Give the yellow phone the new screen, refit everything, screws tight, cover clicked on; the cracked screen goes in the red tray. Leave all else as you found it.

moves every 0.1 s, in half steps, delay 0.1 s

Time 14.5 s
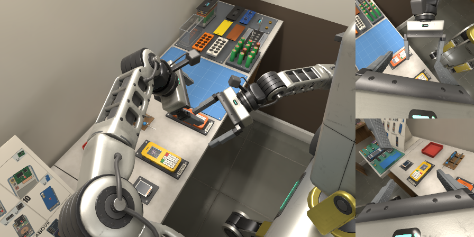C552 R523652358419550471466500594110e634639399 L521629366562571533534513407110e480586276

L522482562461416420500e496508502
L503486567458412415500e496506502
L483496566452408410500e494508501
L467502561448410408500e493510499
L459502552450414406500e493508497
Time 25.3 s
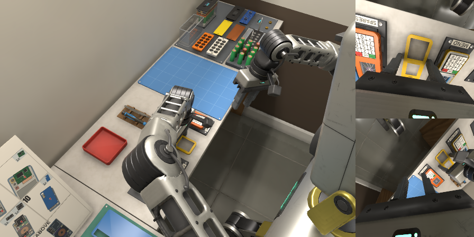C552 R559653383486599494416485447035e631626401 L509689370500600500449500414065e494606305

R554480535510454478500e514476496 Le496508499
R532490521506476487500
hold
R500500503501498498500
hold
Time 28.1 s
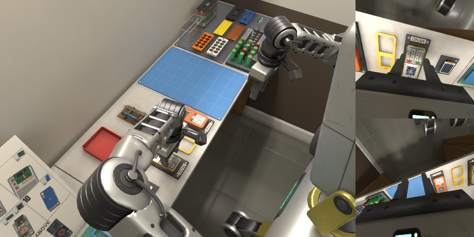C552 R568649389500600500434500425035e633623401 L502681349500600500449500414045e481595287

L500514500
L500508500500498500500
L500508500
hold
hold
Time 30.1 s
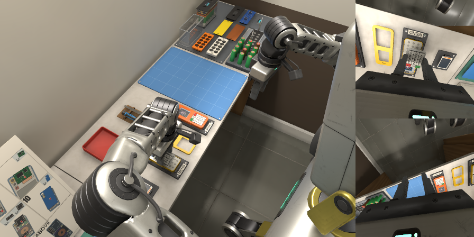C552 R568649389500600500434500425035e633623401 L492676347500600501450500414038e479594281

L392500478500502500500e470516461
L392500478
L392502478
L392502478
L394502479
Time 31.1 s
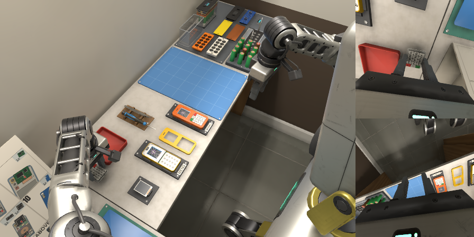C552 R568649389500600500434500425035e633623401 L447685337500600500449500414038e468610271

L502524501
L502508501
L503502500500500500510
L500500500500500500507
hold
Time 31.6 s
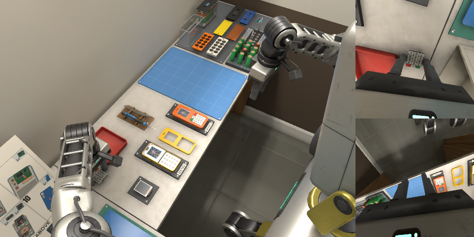C552 R568649389500600500434500425035e633623401 L447688338500600500449500414045e468611272

hold
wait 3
L500472500
L502444501e505468494
L510432513502500501500e510462500
L522442530502500504485e514470514
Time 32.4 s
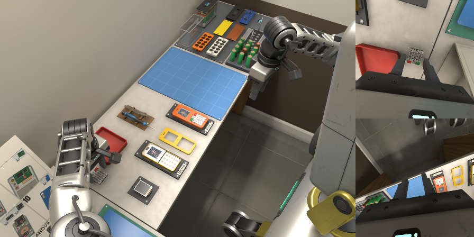C552 R568649389500600500434500425035e633623401 L448681338499600501449500414045e469606271

L540466555504500508500e521480535
L554486577507502511500e527488552
L562498588508502512500e534494563
L562500588508500512500e539498567
L564502587507502511500e545502569
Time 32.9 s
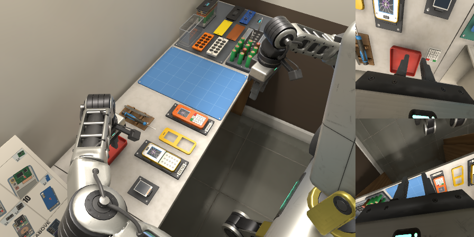C552 R568649389500600500434500425035e632623401 L460674356491599506448500415030e476603285

L562500588507502511500
L562500588508502512500
L562500586508500512500
L552506572507500511500
L540514555507502508500
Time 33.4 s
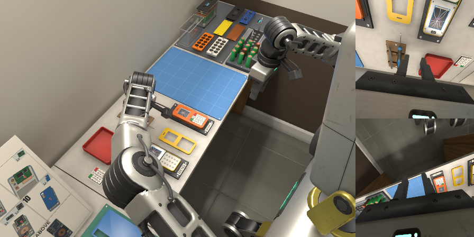C552 R568649389500600500434500425035e632623401 L477674379481597512447500415030e491607303

L522510530
L505504509502500501500
hold
hold
L496516502500498500500
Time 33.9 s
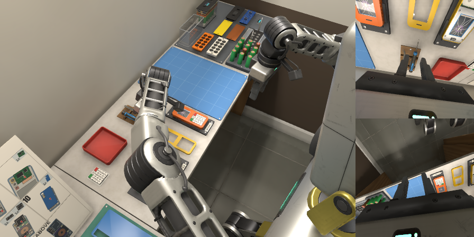C552 R568649389500600500434500425035e633623401 L481676384478597514447501415030e494609306

L492530504500494500500
L491534505
L492528504
L493526502
L495524503
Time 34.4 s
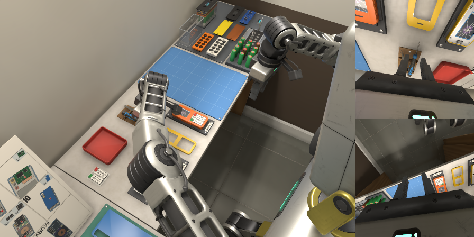C552 R568649389500600500434500425035e633623401 L479684385478597514449501414030e495615307

L498514503
hold
hold
L498500499499500502470
hold
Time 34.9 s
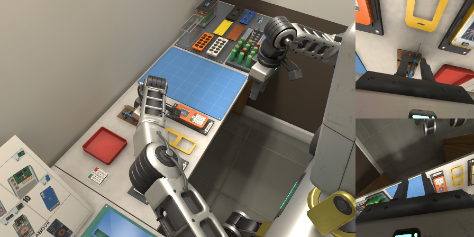C552 R568649389500600500434500425035e633623401 L478686386478597514449501414029e495617308

L500500500
hold
hold
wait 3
L500478500
L501454498
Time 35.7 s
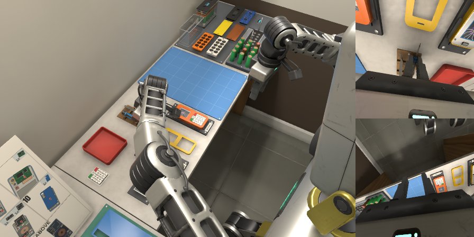C552 R568649389500600500434500425035e633623401 L478684385477596513449500414010e495616308

L501442496503506500500
R494500498499500502500 L503448490506514499500
R466496485488498508500 L504462483509522502500
R434494473479496517500 L504476475513530503500
R415492465473496522500 L507484472514534501500
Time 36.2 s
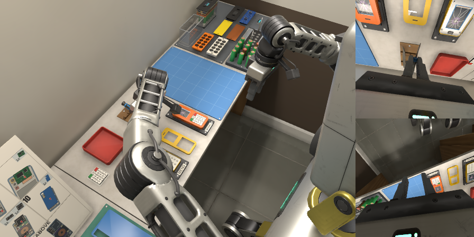C552 R561648386494600492436490424035e628624402 L479673382479595523436504423010e487606299

R408490462471496523500 L507484472514534501500
R406488461468496523500 L508484473513534503500e464476446
R406488461468496523500e451510507 L508486471513534503500e467480445
R408486462470496525500 L508486471513534503500e467486443
R408486462470494525500 L510486472513534503500
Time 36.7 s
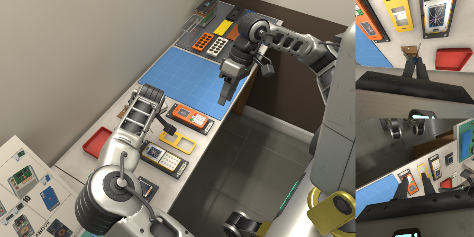C552 R536645376475590464444456429035e614627404 L481669374487590541415511448010e477600283

R408486462470494525500 L510484472515534504500
R409486463470496525500 L510486472515534504500
R409484463470496525500 L510484472514534501500
R411486464468496523500 L510484472514534501500
R414486467471496523500 L509486469513534503500
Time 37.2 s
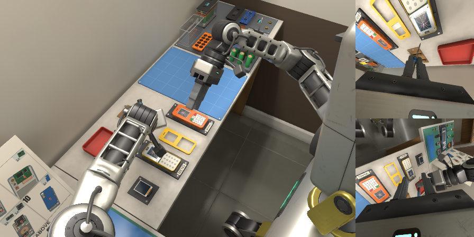C552 R511641366460569440460428444035e599634403 L484664367500583555403513479010e469602268

R426486471477496520500 L509484469515534504500
R455490482486498512500 L511484470515534504500e484514449
L511486470513536503500
R500500500 L511484470513536503500
L511484468513534503500
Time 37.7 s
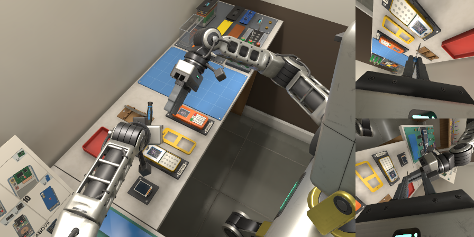C552 R501639361455557431468418452035e591638401 L487660358518575563402510516010e464607254

L511484468515534504500
L512486469515534504500
L511486468513536503500
L511486468513536503500
L509484469513532503500
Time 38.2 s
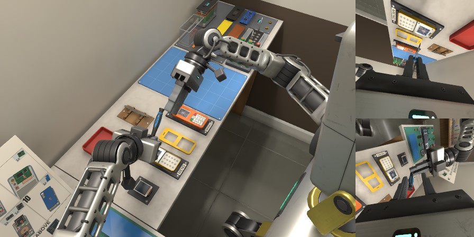C552 R501640361455558432468418452035e592638401 L490656350535568564410504544010e462616243

L511486473513528503500
L507492485507518501500
hold
L500500500
hold
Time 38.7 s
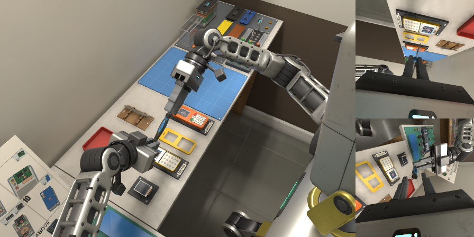C552 R501640361455558432468418452035e592638401 L491654346543565563417501556010e462619240

R497502498
R490512484
R480524471
R476530463
R476532463
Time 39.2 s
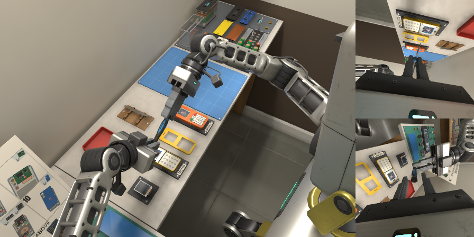C552 R498644356455558432468418452035e589640400 L491654346542565563417501556010e462619240

R476532463
R476530466
R486518479
R496506492
hold
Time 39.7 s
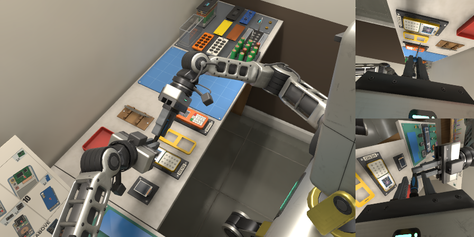C552 R493649349455558432468418452035e585643398 L491654346542565563417501556010e462619240

hold
R499500502500500500465
hold
hold
hold
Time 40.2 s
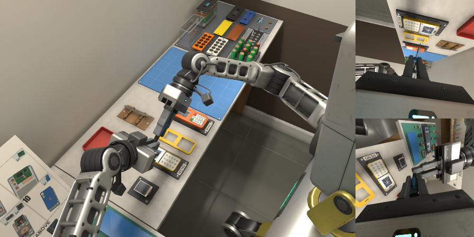C552 R493650350455558432468418452015e585643398 L491654346542565563417501556010e462619240

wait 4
L500500500502500501520
hold
hold
hold
L495494493
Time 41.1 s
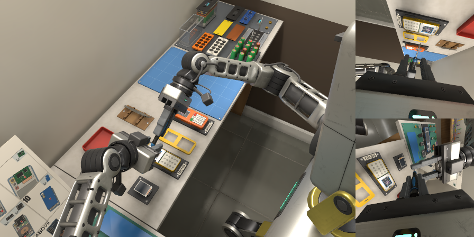C552 R493649350455558432468418452015e585643398 L491654346542565563417500556030e462619239

L488484483e503490487
L485474478
L484474475
L488480480
hold
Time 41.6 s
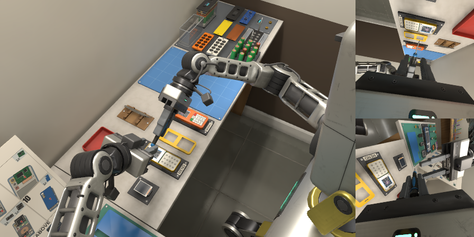C552 R493650350455558432468418452015e585643398 L488649341542565563417500556030e463618234

L498498499498500499500
hold
hold
R505502507498510486500e503484505 L495506496494488498490
R509506515497522469500e504472508 L490514490488476496500
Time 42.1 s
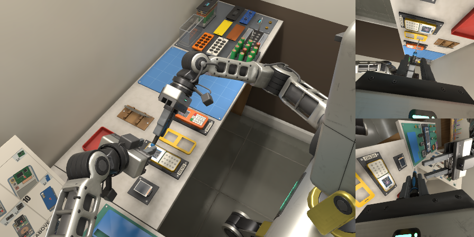C552 R494650350456559432464419453015e585641399 L487649340541566563415502553030e463617234

R511508519495536452500 L488518486487470494500
R511512522493548438500 L487518484487466494500
R511512522493556435500 L487520484485466493500
R511512522496560438500 L487518484485466493500
R511514522499564440500 L487520484484466495500e505480491
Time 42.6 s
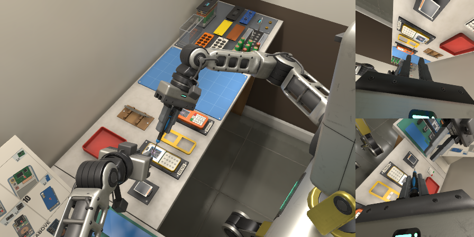C552 R497653356465577447414451485015e583631400 L484654336525572564404512524020e465614229

R512514520502566443500 L488518483484466495500e505478494
R512516520504570447500 L490518484485468493500e504484498
R511516519504572450500 L488520483485466493500e504486498
R506518515506574454500 L488520483485466493500
R504518508511576458500 L488520483484466495500
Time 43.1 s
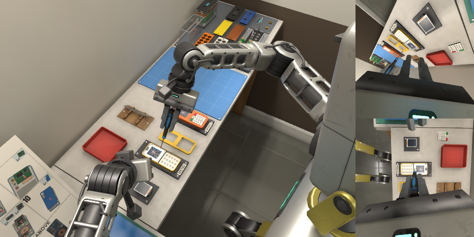C552 R499657361479593468411495545015e579621398 L480659332510580559402519491020e466610228

R498516499513578462500 L488520483482468493500
R495514493515578466500 L488518483485468493500
R492516491518580471500 L488518480485466493500
R492516488520578475500 L491520480485466493500
R493518487518564481500e458474466 L489520481485466493500
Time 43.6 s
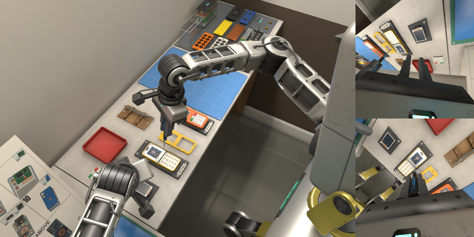C552 R498661359494600493463505593015e567613391 L477664327499588548411521459020e466608230

R495518491513548487500 L489518481484466495500
R497510495507526495500 L489518481484466495500
L489518481485466493500
R500500500500500500500 L489518481485468493500e500488516
L491520480485468493500
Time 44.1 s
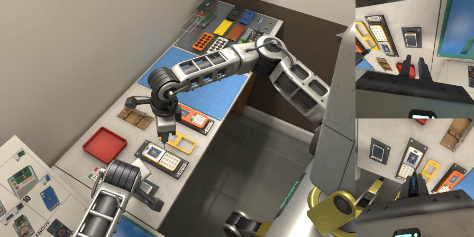C552 R497664358499600500485500599015e563611387 L474669322492594533430518431020e466605233

L492518481484466495500
L492520481484466495500
L493528484487472494500
L496532486491480495500
L498522493494490498500
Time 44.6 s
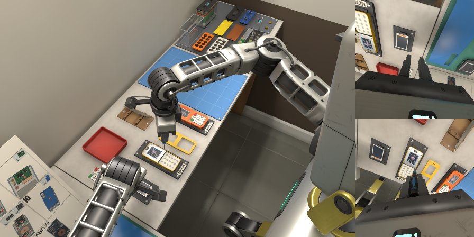C552 R497664358500600500484500599015e563611387 L473676317490598519452512413020e465605238

hold
L500500500500500500500
hold
R500500500500508500500
R500500500500548500500
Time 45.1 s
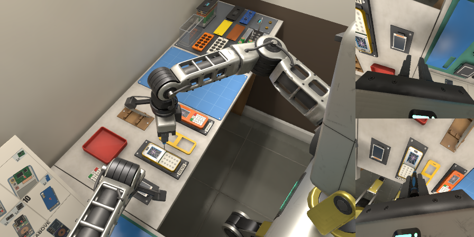C552 R497664358500600500487500599015e563611387 L472677317489598518453511412020e465605238

R500500500500590500500
R498500499500608500500
R498500499500612500500
R500500500500614500500
R500502500500614500500
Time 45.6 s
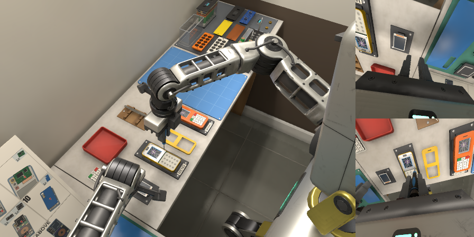C552 R497664358499600500572500569015e563609387 L472677317489598518453511413020e465605238

R500502500500614500500
R500500500500614500500
R499500502500614500500
R499502502498614499500e498484493
R498502499498614499500
